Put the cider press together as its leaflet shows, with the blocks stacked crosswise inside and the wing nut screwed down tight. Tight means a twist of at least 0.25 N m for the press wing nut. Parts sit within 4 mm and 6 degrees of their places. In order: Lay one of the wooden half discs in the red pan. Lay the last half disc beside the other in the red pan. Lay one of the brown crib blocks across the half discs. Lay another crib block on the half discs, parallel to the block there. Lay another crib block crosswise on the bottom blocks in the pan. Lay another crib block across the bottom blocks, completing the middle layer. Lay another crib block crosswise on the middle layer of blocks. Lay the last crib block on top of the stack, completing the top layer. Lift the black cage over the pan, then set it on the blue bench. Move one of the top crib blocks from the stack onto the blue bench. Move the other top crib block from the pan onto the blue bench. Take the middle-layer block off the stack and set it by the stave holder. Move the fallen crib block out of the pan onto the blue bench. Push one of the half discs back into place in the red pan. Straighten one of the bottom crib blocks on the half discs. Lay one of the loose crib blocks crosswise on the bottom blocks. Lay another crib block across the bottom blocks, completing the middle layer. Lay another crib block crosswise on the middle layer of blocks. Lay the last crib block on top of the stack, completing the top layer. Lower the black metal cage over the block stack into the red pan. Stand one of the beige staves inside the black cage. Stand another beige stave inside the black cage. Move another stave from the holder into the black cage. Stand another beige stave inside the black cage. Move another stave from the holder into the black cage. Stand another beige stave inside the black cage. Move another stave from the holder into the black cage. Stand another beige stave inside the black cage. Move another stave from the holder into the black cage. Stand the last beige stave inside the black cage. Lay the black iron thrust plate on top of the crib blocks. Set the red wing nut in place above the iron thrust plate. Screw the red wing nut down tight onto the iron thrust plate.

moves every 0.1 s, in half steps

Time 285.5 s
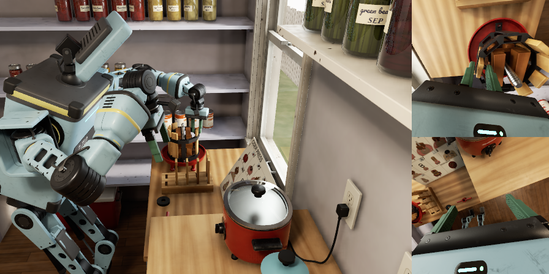C527 R468627481526597498491500400110e425615424 L490699656499600502403498524025e419631683

L502466494
L505446480500496500500
L515448452498490499500
L524460426498486499500
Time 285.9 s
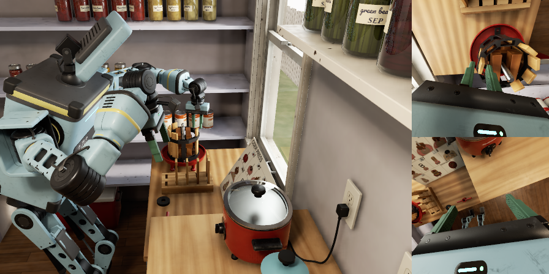C527 R468627481526597498491500400110e425615424 L491690651499600501402499521025e421629682

L528472412500484500500
L531486411500482500504
L530508413500480500500
L529528417500482500504e554510455
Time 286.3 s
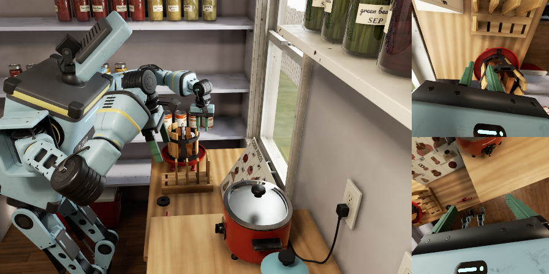C527 R468627481526597498491500400110e425615424 L497687632500600501400500508029e432630674

L526546420500482500500e547514455
L525554428498484499500
L520562441498486499500
L514566458501490498504
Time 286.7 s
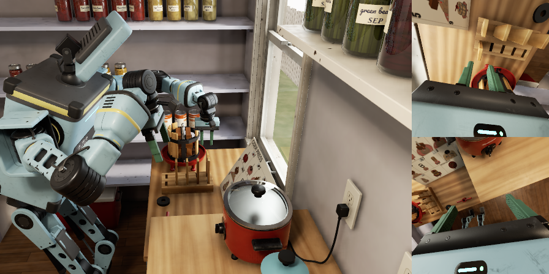C527 R469627481526597498491500400110e425615424 L502698617499600500400500496032e441635665

L507562479
L502548494
L500530500
L500516500
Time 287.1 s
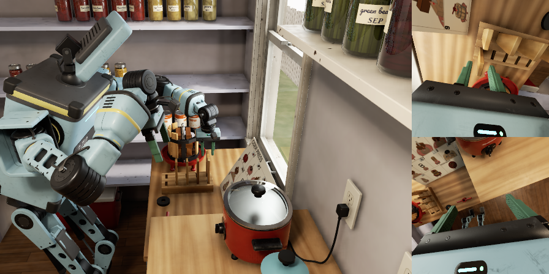C527 R468627481526597498491500400110e425615424 L503709614500600500400500494036e443639662

L500506500
hold
hold
L500502500
L500504500500500500464
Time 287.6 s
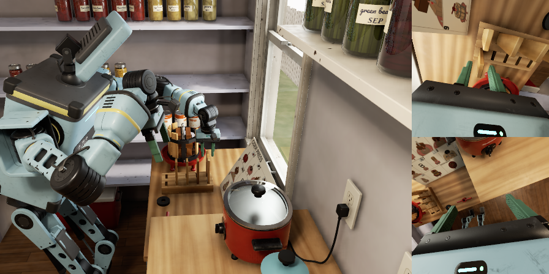C527 R468627481526597498491500400110e425615424 L503710614500600500400500494036e443640661

hold
hold
hold
hold
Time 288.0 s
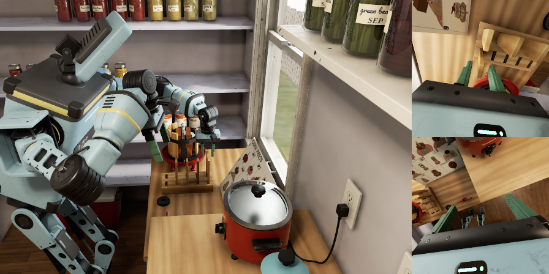C527 R468627481526597498491500400110e425615424 L503710614500600500400500494031e443640661

hold
hold
hold
L500496500
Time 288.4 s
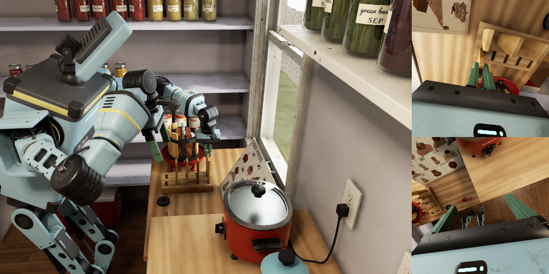C527 R468627481526597498491500400110e425615424 L503710614500600500400500494009e443640661

L498468499
L500438500
L503424503
L507426511497500501500
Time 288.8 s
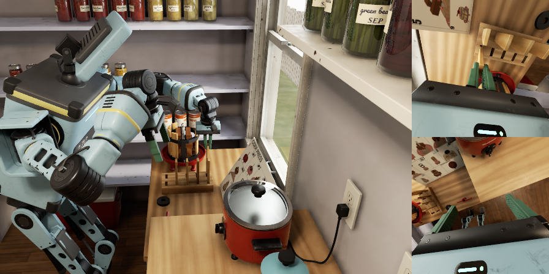C527 R468627481526597498491500400110e425615424 L503698614501600500400501494009e443636663

L520430528497496501500
L535434550500492500500
L547446567500490500500
L553458578500490500500
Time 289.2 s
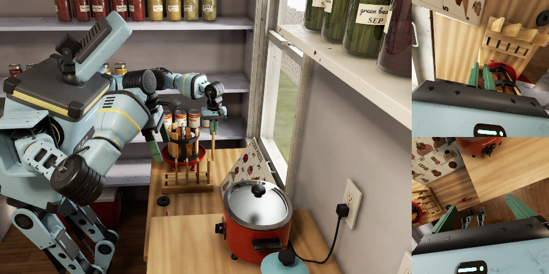C527 R468627481526597498491500400110e425615424 L511685626500600500401500488009e443630664

L553462584500488500500
L546460586498488499500
L527456588498486499500
L503454590500486500500
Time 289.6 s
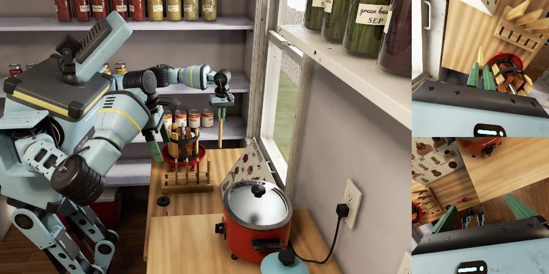C527 R469627481526597498491500400110e425615424 L520676644499600498402499478009e445626662

L472452586501486498500
L446456575500486500500
L427460564499488502500e433482564
L417464556499488502500
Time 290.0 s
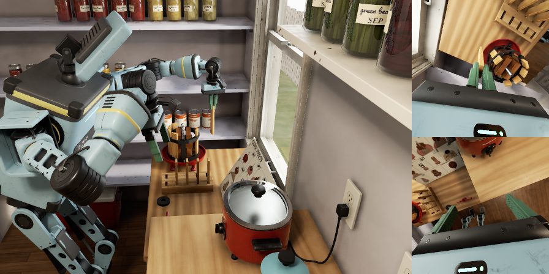C527 R468627481526597498491500400110e425615424 L508667660500600498405499469009e434623673

L414464553499488502500
L417468549499490502500
L433492529497494501500
L451518508499496502500
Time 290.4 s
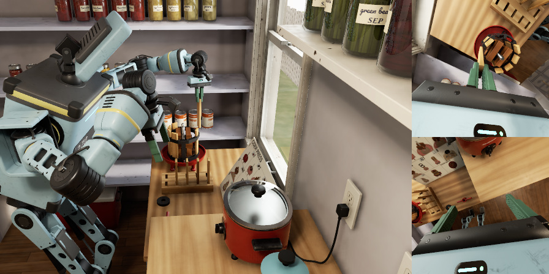C527 R468627481526597498491500400110e425615424 L492663669500600498407499463009e418622684

L471522498
L485512499
L494506500
hold
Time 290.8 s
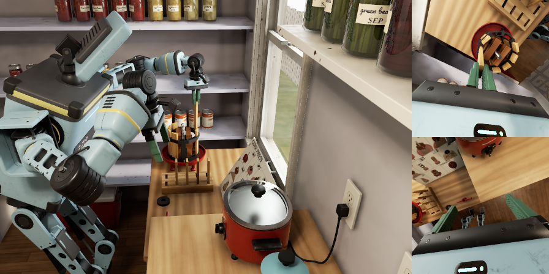C527 R468627481526597498491500400110e425615424 L489665669499600498407498462009e414623686

hold
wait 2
L503506499501500498500
L503514497501500496500
L503520499
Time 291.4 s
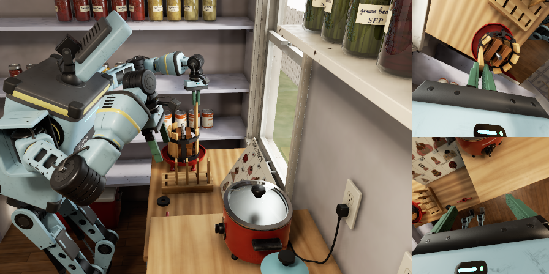C527 R468627481526597498491500400110e425615424 L489667668500600499407500462009e414623686

L502520501
L499512502
hold
hold
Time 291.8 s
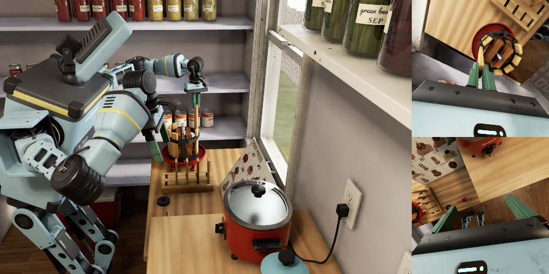C527 R468627481526597498491500400110e425615424 L489669669501600499407500462009e413624687

hold
L501532498
L501562498
L499576497502498501500
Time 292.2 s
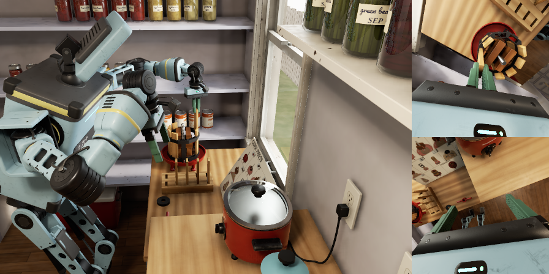C527 R468627481526597498491500400110e425615424 L489678668501600499407500462009e413625687

L499574497
L499574497
L499570497
L501552498
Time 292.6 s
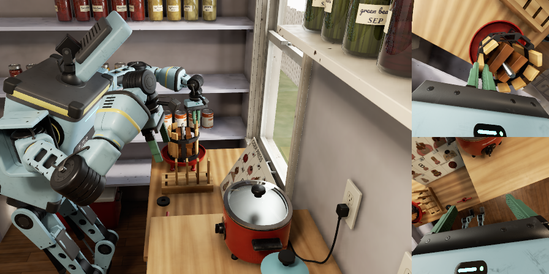C527 R468627481526597498491500400110e425615424 L489693668501600499408501462009e413629686

L500532500
L500524500
L500526500e503498499
L500518500
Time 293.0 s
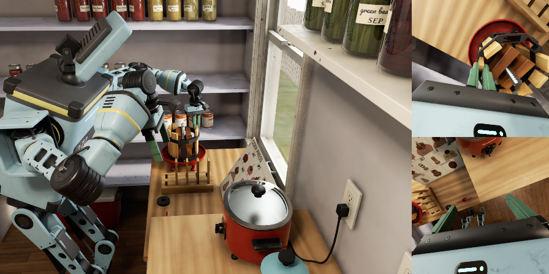C527 R468627481526597498491500400110e425615424 L489699668501600499407500462009e414630686

hold
hold
L500500500500500500516
hold
hold
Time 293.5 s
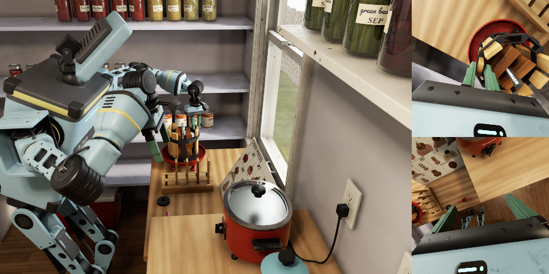C527 R468627481526597498491500400110e425615424 L489699668501600499408500462025e414630686

hold
L499494497
L500470489500502500500
L500450475500504500500
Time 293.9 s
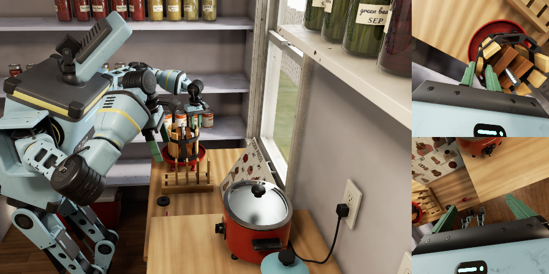C527 R469627481526597498491500400110e425615424 L489697667501600499407500462025e414629686

L504460440500508500500
L506486409500512500500
L508500393499514502500
L508502393499514502503
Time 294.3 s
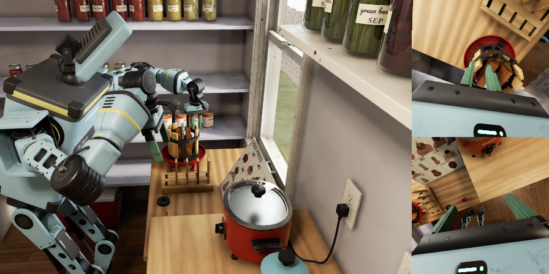C527 R468627481526597498491500400110e425615424 L490692650501600499405500470025e419629683

L506500392500514500500
L506500392500514500503e552504465
L506504392500514500500e556502460
L507510394500514500503e556506456
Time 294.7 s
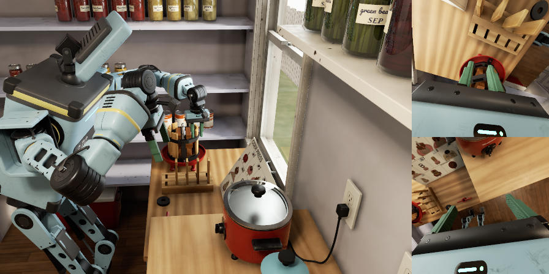C527 R468627481526597498491500400110e425615424 L490692626500600499402500480030e430630676

L506520396500514500500e555512451
L506528398500514500500
L505542406500512500500
L507548420500510500500
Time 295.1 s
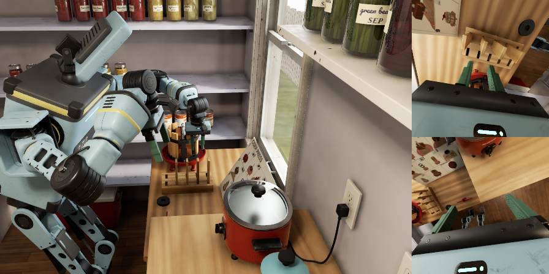C527 R468627481526597498491500400110e425615424 L491698605500600500401500490033e442634664

L504556451500506500500
L502558482500504500503
L498542499
L499522502
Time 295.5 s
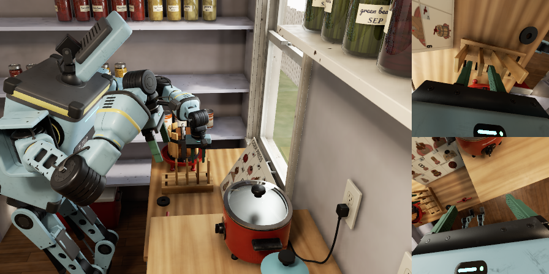C527 R469627481526597498491500400110e425615424 L492709598500600500400500493036e445640659

hold
L501504498
hold
L500500500
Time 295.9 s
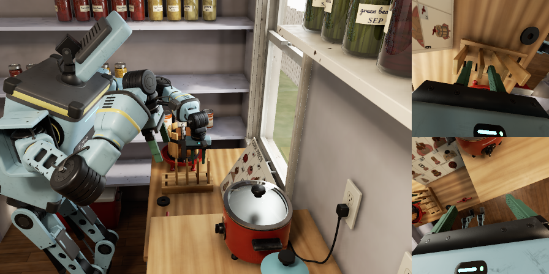C527 R468627481526597498491500400110e425615424 L492710598500600499400500493036e445640659

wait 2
L499498502500498500500
L498496506501498498464
hold
L499498502
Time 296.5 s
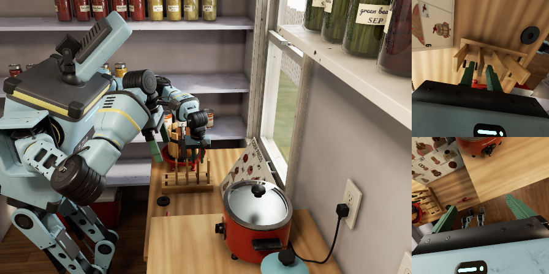C527 R468627481526597498491500400110e425615424 L491710599501600500400501493019e444640660

hold
hold
hold
L500494500
L500468500
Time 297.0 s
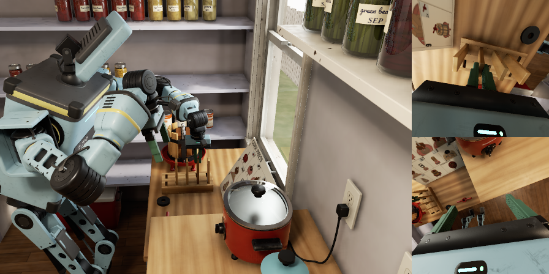C527 R468627481526597498491500400110e425615424 L491709599501600500400501492009e444640660

L500438500
L498424499499500502500
L498422499
L501416498499494502500e504460501
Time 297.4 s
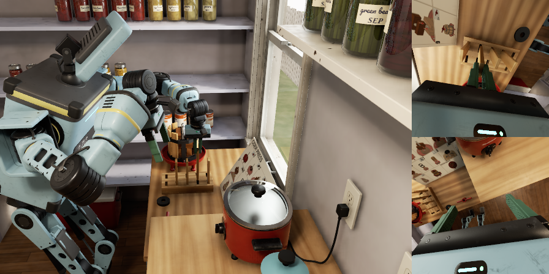C527 R468627481526597498491500400110e425615424 L491697599501600500400500492009e444634661

L501410498500490500500e504456501
L499400497500484500500e504456499
L498396499499480502500e503458499
L499392502499480502500e501454498
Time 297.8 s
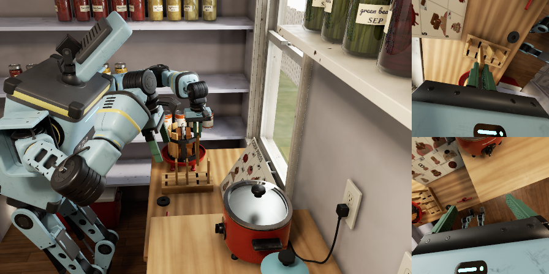C527 R469627481526597498491500400110e425615424 L491676599500600500401500483009e445624661

L497394509499478502500
L488404528499474502500
L481414548500472500500
L473438571500474500500
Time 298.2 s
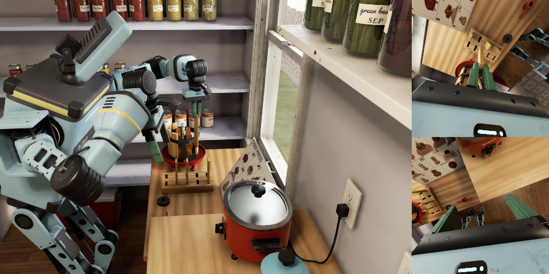C527 R469627481526597498491500400110e425615424 L489653605500600499407500463009e442616664

L469462589499474502500
L466484598499476502500
L464496602500478500500
L464500602502480501500
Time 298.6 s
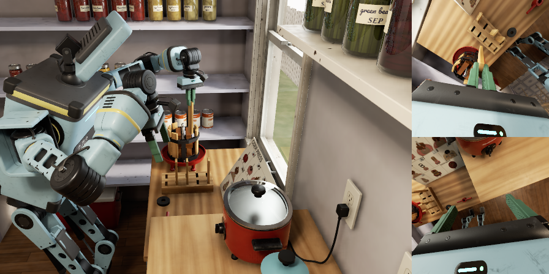C527 R469627481526597498491500400110e425615424 L483647625500600499415500447009e429616677

L464500602501480503500
L463500599499478502500
L463500599500478500500
L465502600500480500500
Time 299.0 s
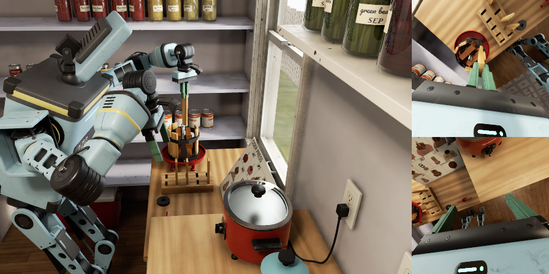C527 R469627481526597498491500400110e425615424 L475647647500600499425499434009e413619686

L469504601500478500500
L487516599500476500500
L509530596500476500500
L536546580500476500500
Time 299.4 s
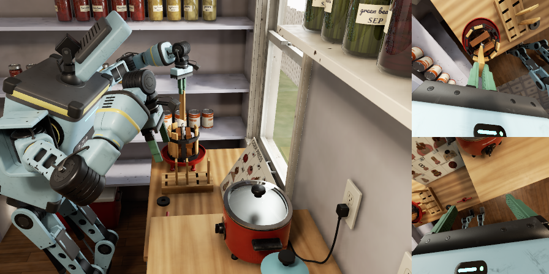C527 R468627481526597498491500400110e424615424 L472651668500600498437498422009e402621691

L552556563502478501500
L545558535503486499500
L525554513501492498500
L510536501
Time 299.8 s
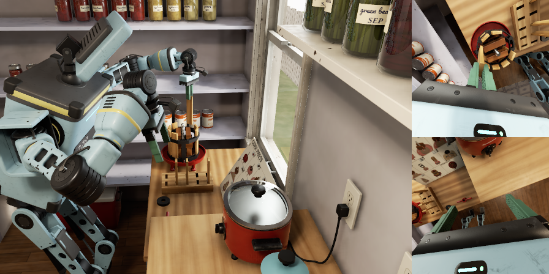C527 R469627481526597498491500400110e425615424 L480661677500600498446498416009e405623690

L504520499500498500500
L503508499
hold
hold
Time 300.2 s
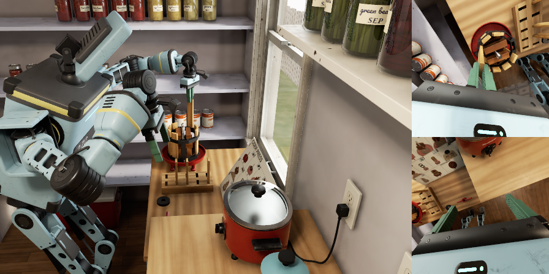C527 R468627481526597498491500400110e425615424 L481665677500600498448498415009e405623690

L500500500
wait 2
L502506501502500501500e502494501
L504512501504500499500
L504516501504500499500
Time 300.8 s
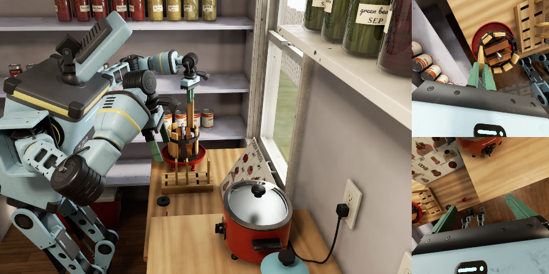C527 R468627481526597498491500400110e425615424 L482667677500600500448500415009e406623689

L502518501
L500512500
hold
hold
hold
